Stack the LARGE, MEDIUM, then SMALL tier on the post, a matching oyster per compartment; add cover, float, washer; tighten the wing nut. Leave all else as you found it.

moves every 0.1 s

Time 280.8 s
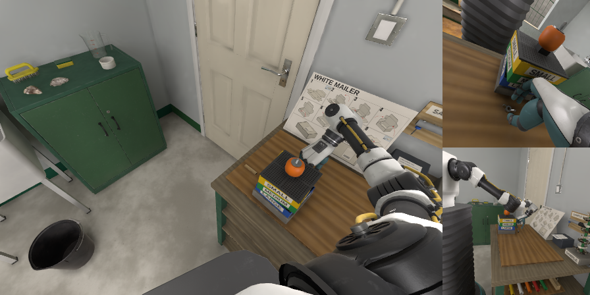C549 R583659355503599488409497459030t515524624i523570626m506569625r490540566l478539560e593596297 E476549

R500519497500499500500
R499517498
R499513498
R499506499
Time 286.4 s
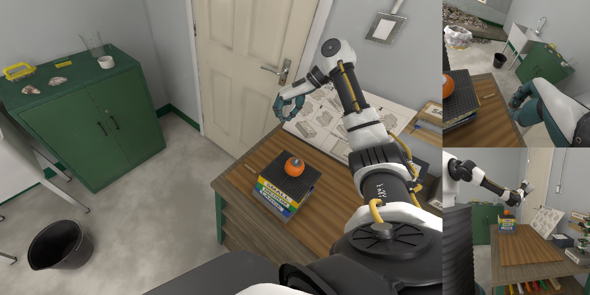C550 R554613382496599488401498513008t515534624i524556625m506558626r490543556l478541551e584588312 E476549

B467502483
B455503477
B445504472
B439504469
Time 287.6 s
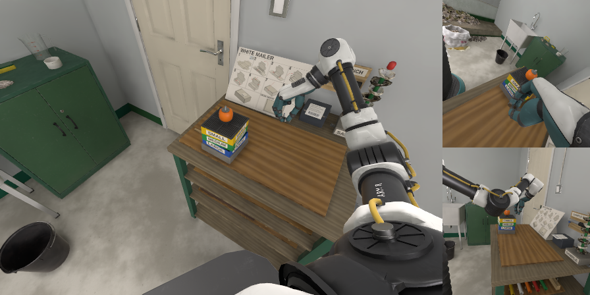C549 R554612384496599489401497513008t515533624i524555625m507557625r489543556l478542551e582589316 E476549

hold
hold
hold
hold
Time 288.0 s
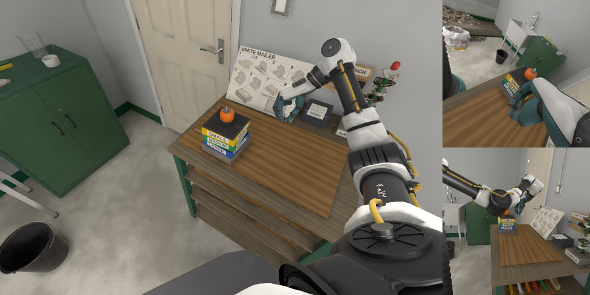C549 R554613382496599488401498513008t515533624i524555625m507557625r489543556l478542551e584588311 E476549

hold
hold
hold
hold
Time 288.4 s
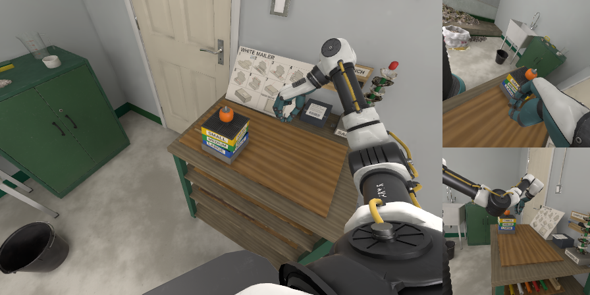C549 R554612383496599488401497513008t515533624i524555625m507557625r489543556l478542551e584588313 E476549

hold
hold
R486495502500501500500
R472491507500502501500
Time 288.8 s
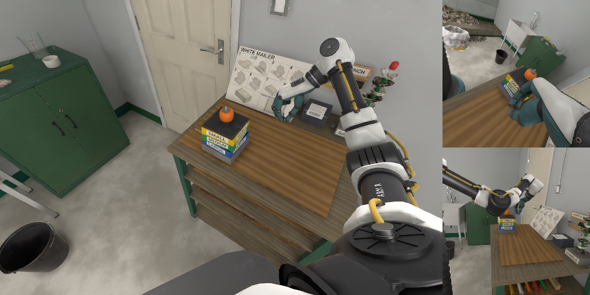C549 R553612383496599488401498513008t515533624i524555625m507557625r489543556l478542551e583589313 E476549

R453488513501505503500
R443488517501508504500
R436489519501510503500
R435491520500511501500
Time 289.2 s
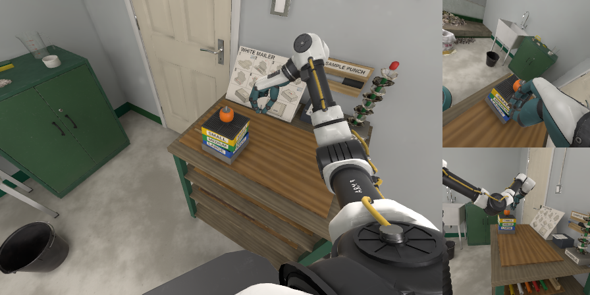C549 R531608390490599490403493524008t515533624i524555625m507557625r489543556l478542551e568593319 E476549

R434494520500511498500
R436497520500509496500t501513496i499497499
R445499517500506496500t501515496m499491496
R457500513t501516495i499496498m499490495
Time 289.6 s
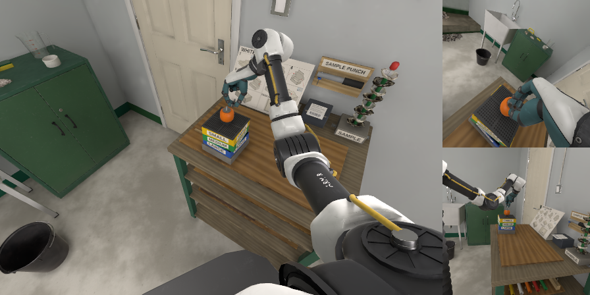C549 R510608397493599489406497533007t516534624i523555625m507557625r489543556l478542551e544593325 E476549

R476500507500501499500t501517495i499495498
Rt500514495i499496498
Rt500511496i499498499m499492496
hold
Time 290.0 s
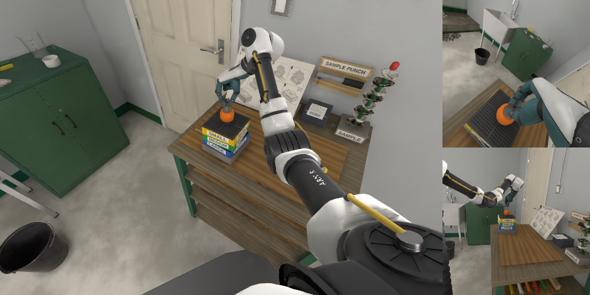C549 R504608399494599489406498534007t516534624i523555624m507557625r489543556l478542551e538592326 E476549

hold
Rt499511497
hold
hold
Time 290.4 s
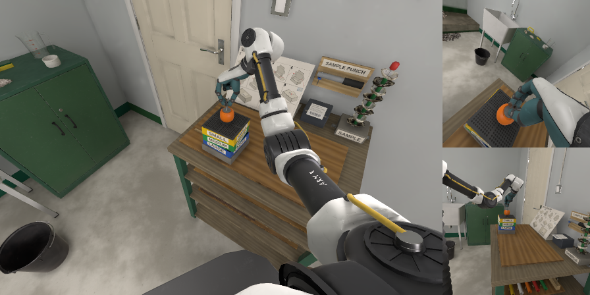C549 R504608399494599489406498534008t516534624i523556624m506557625r489543556l478542551e538592326 E476549

hold
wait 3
R500498499
hold
hold
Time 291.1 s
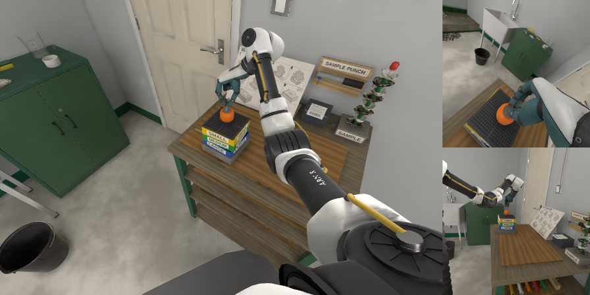C549 R505608400493599489406498534008t516534624i523556624m506557625r489543556l478542551e538592326 E476549

R500498498
hold
Rt500512496i500496499m500494498
R499500499502500499500
R498502500504500497500
R498504500505500497500
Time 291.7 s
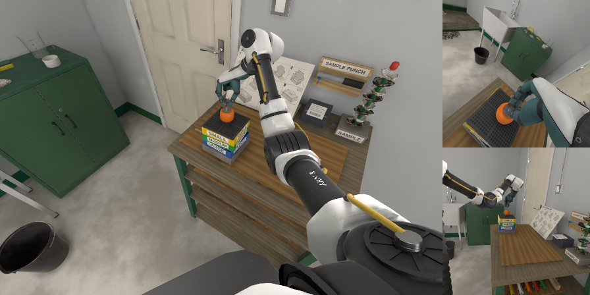C549 R504609400495599491406498534007t516535624i524556625m507558626r489543556l478542551e538592326 E476549

R499504499504500497500
R500504498
R499504498
R499504498
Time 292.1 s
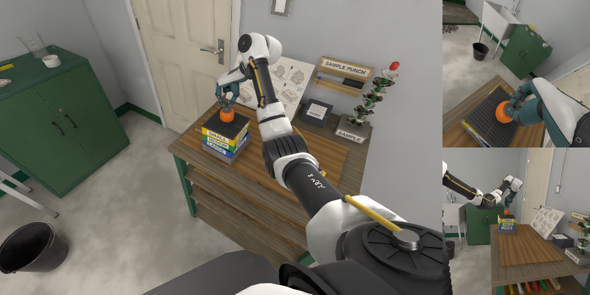C549 R505611400497600495406499534007t516535624i524556625m507558626r489543556l478542551e538594325 E476549

R499505499
R499505499
R499504498
hold
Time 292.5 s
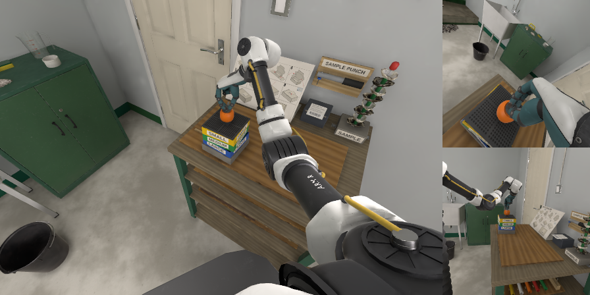C549 R504613400497600495406499534007t516534624i524555625m507558625r489543556l478542551e537595324 E476549

R499501499t500514496m499493497
Rt500515495i498495498m499492496
Rt500517494m499491496
hold
R499498499i499495498
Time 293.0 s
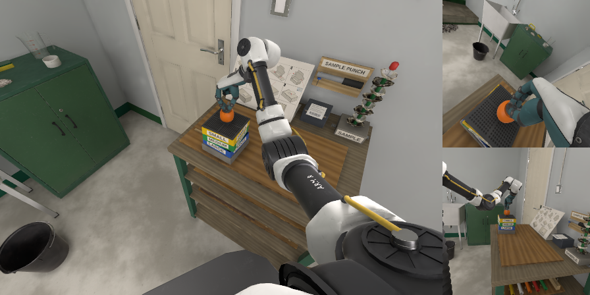C549 R504613401497600495406499534007t516534624i523555624m506557625r489543556l478542551e537595325 E476549

hold
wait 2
R500499499t500510497i499497499m500495498
R500500499t500502500i500499500m500499500
Rt500498500i500502500m500502500
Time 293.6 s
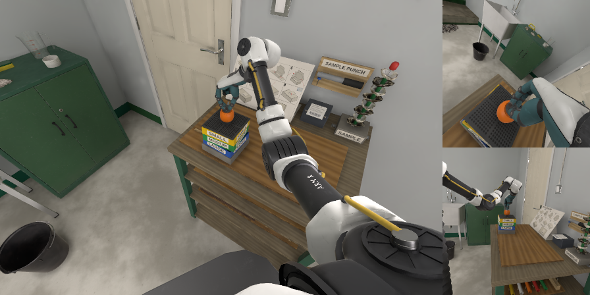C549 R504613401497600495406499534008t516533625i523556625m506558625r489543556l478542551e537595325 E476549

R500501499t500496500i500504500m500504500
Rt500493500i500509500m500509500r500499501l500499501
Rt499492500i500512501m500509500r500499502l501498504
Rt499495500i500509501r500498506l501499503
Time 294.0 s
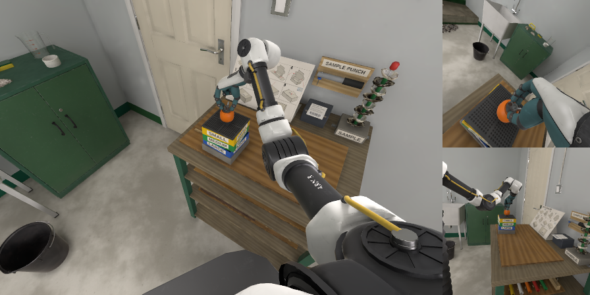C549 R505614400497600495406499534025t516526625i523566625m506567625r490542557l478541553e538595324 E476549

Rt499499500i500504501r500499504l501498505
Rr500499507l500500503
Rl500500503
Rr500499504l500500502
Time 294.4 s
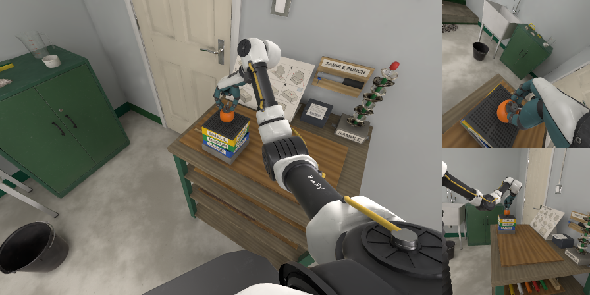C549 R505614400497600495406499534027t515526625i523568626m506568625r490541565l478540557e538595324 E476549

hold
R499497498
R499496498l501500501
R499492498
R499483499
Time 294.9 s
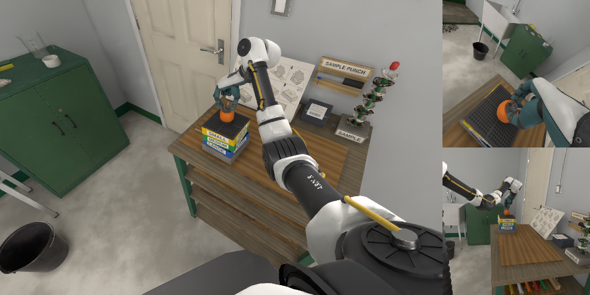C549 R505613400497600495406499534027t515526625i523568626m506568625r490540566l478540559e538595324 E476549

R499478499l500499501
R500483499
hold
R500498498l501500500
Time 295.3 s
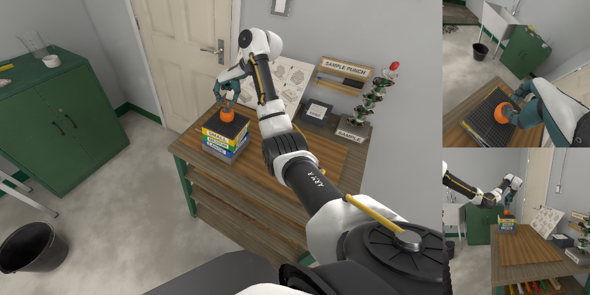C549 R505608400497600495406499534027t515526625i523568626m506568625r490540566l479539560e537593326 E476549

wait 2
Rt500499500i501501500
Rt500493501i500509501m500493496
Rt500480502i497522502m499480481
Rt499469500i493531499m500476463
Rt500469497i494528496m500485461
